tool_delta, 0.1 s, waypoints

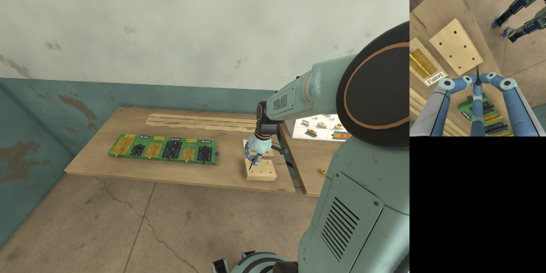R 215 534 378, 1 100 -2, -91 1 -42, 6, tips 0 -11 146, 11 6 146, -9 5 146. Base. Head -12 46. Camera 1538, 0 72 70, 100 0 0

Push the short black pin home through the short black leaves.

R479545499505509491506t500519488i474486481m524486481 B500500500 E500500
